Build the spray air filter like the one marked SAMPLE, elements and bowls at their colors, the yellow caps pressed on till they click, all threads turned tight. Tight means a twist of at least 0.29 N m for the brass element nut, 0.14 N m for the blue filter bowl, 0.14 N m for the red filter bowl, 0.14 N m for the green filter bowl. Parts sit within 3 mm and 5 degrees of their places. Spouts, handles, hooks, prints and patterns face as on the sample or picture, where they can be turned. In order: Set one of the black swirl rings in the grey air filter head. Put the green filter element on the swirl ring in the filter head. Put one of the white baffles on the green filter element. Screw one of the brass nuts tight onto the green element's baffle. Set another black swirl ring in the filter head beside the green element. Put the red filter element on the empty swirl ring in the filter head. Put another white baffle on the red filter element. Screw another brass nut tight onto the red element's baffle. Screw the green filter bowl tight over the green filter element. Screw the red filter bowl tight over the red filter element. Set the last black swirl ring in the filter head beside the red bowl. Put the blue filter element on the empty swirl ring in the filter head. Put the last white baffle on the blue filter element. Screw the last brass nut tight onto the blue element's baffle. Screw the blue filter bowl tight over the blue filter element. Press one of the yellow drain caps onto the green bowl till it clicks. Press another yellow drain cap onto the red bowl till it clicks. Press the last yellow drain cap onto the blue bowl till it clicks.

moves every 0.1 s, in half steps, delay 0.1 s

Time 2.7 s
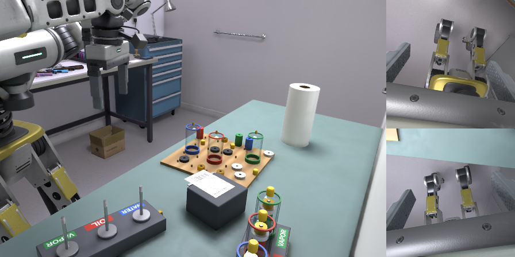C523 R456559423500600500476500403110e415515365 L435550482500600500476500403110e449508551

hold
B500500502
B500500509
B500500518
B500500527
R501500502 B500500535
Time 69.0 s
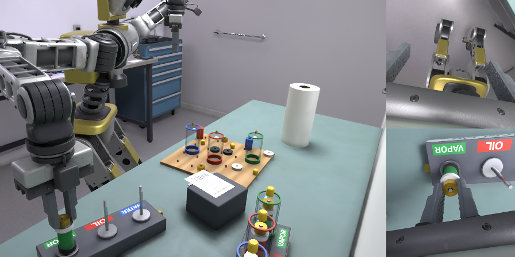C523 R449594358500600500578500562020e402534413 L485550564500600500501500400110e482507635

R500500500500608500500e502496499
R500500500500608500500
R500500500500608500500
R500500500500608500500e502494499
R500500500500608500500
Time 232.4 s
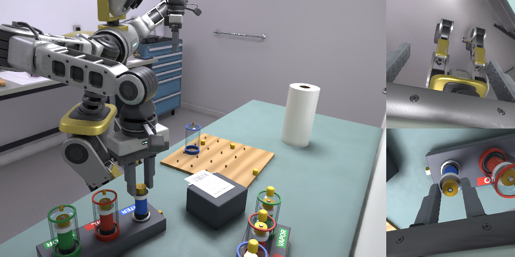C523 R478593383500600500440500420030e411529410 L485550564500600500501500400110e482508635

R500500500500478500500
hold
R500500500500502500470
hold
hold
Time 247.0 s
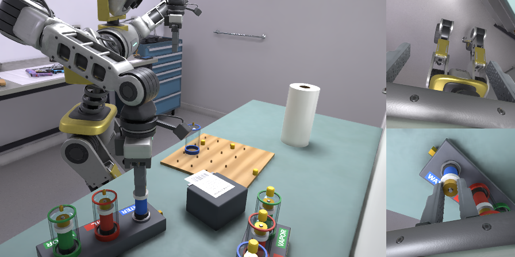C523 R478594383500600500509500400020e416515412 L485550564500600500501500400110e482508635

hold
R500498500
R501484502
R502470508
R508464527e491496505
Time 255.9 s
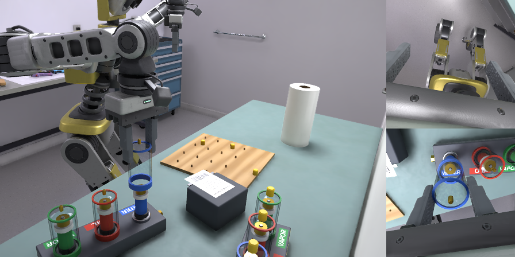C523 R478575383500600500438500421046e412532409 L485550564500600500501500400110e482508635

R500572500500478500500
R500572500500478500500
R500552500500488500500
R500530500e498506501
R501514502e498506501
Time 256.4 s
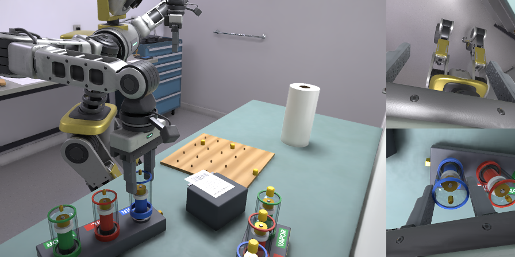C523 R478592383500600500452500413046e411533409 L485550564500600500501500400110e482508635

R500508500e498504501
R500502500
hold
hold
R500502500500544500500
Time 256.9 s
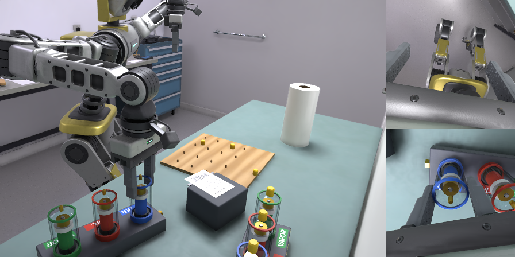C523 R478594383500600500451500413046e411533409 L485550564500600500501500400110e482508635

R500504500500588500500
R500504500500602500500e500498500
R500504500500604500500
R500504500500604500500
R500504500500604500500e500498500
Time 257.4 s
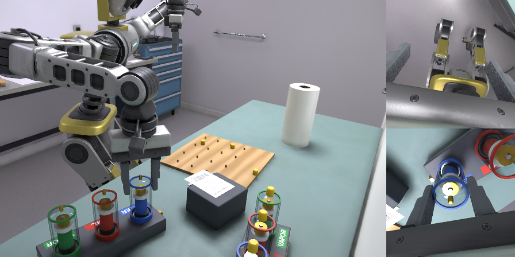C523 R478594383500600500401500484046e411532409 L485550564500600500501500400110e482508635

R500504500500606500500
R500502500500606500500
R500502500500604500500e502500499
R500502500500604500500
R500502500500604500500
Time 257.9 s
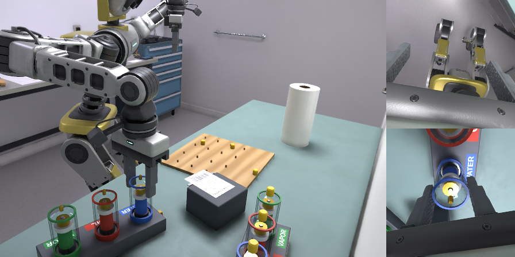C523 R478594383500600500433500574046e411531409 L485550564500600500501500400110e482508635

R500502500500604500500
R500500500500604500500e500500500
R500500500500602500500
R500500500500602500500
R500500500500604500500
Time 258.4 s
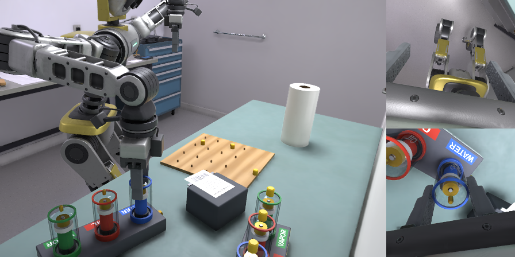C523 R478594383500600500525500597046e411530409 L485550564500600500501500400110e482508635

R500500500500604500500
R500500500500604500500e502498499
R500500500500604500500
R500500500500602500500
R500500500500602500500
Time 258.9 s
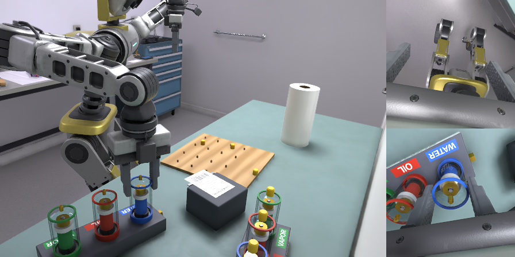C523 R478594383500600500594500533046e412528410 L485550564500600500501500400110e482508635

R500500500500604500500e502500499
R500500500500604500500
R500500500500602500500
R500500500500602500500
R500500500500604500500e503494501
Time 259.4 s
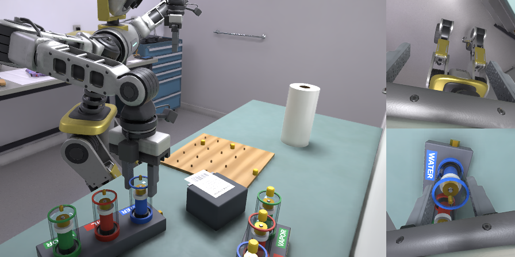C523 R478594383500600500580500440046e412526410 L485550564500600500501500400110e482508635

R500500500500604500500
R500500500500604500500
R500500500500604500500e502498499
R500500500500596500500
R500500500500560500500
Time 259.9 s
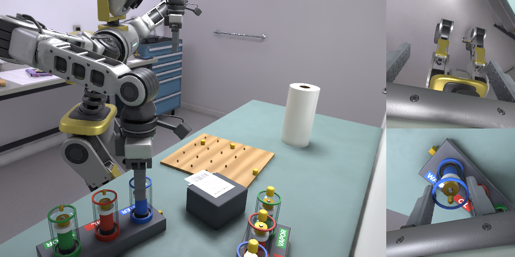C523 R478594383500600500496500400046e413525410 L485550564500600500501500400110e482508635

hold
hold
R500500500500500500500
hold
R500500500500500500512
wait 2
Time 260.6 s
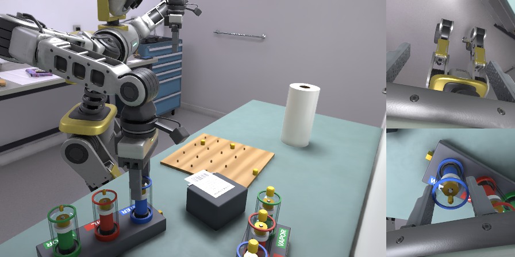C523 R478594383500600500486500401057e413525410 L485550564500600500501500400110e482508635

hold
R500500500500494500500
R500500500500456500500
R500500500500418500500
R500502500500400500500
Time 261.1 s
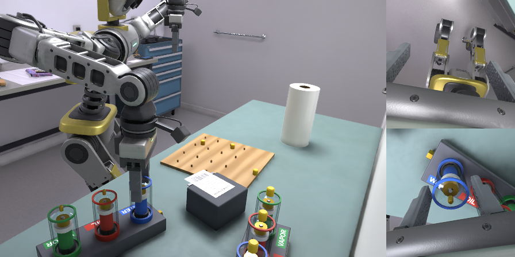C523 R478594383500600500509500400058e413525410 L485550564500600500501500400110e482508635

R500502500500398500500e497510499
R500500500500398500500
R500498500500398500500
R500500500500396500500e499508498
R500500500500396500500
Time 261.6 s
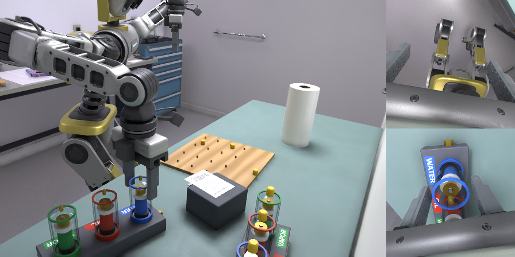C523 R478594383500600500587500451058e412527410 L485550564500600500501500400110e482508635

R500500500500398500500
R500500500500398500500e499508498
R500500500500396500500
R500500500500396500500
R500500500500398500500e499510498
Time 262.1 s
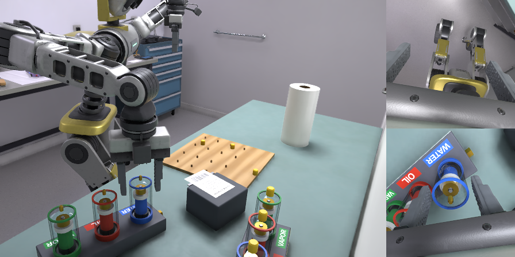C523 R478594383500600500589500546058e412528410 L485550564500600500501500400110e482508635

R502500499500398500500
R500502500500398500500
R500500500500398500500
R500500500500396500500e499510498
R500500500500396500500
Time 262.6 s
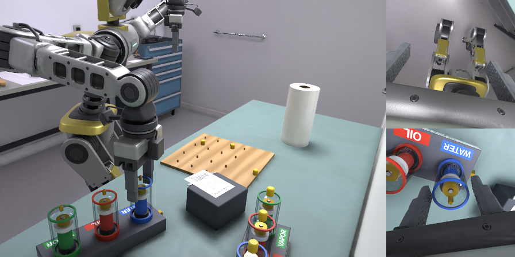C523 R478594383500600500512500599058e412531409 L485550564500600500501500400110e482508635

R500500500500398500500
R500500500500398500500
R500500500500398500500
R500500500500398500500e499510498
R500500500500396500500
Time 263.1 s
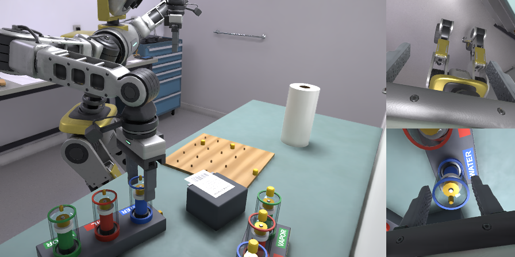C523 R478594383500600500424500565058e411532409 L485550564500600500501500400110e482508635

R500500500500396500500
R498500501500398500500
R500500500500398500500e500506500
R500500500500398500500
R500500500500398500500
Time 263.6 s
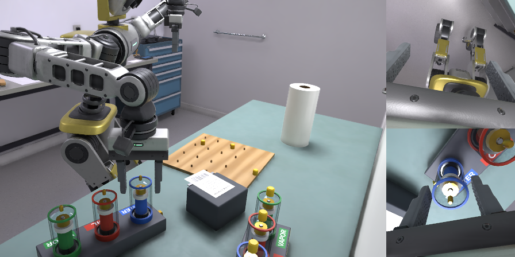C523 R478594383500600500404500473058e411533409 L485550564500600500501500400110e482508635

R500498500500396500500
R500500500500404500500e503510497
R500500500500442500500
R500500500500480500500
R500500500
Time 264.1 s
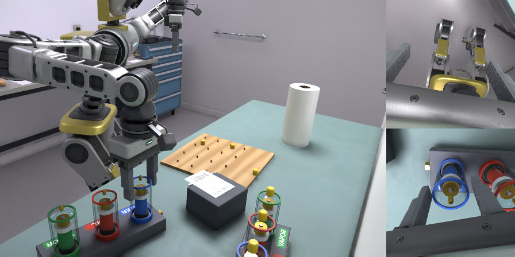C523 R478594383500600500448500414058e411534409 L485550564500600500501500400110e482508635

R500500500500500500481
hold
hold
hold
hold
R500500500500500500504
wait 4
R500500500500544500500
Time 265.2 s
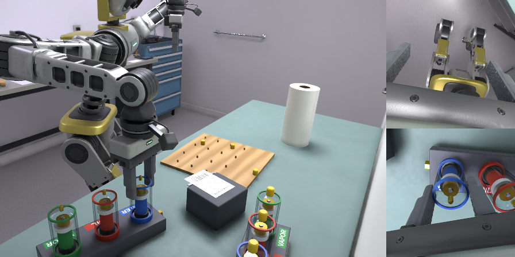C523 R478594383500600500449500414046e411534409 L485550564500600500501500400110e482508635

R500500500500588500500
R500500500500604500500
R500500500500604500500e502500499
R500500500500604500500
R500500500500604500500
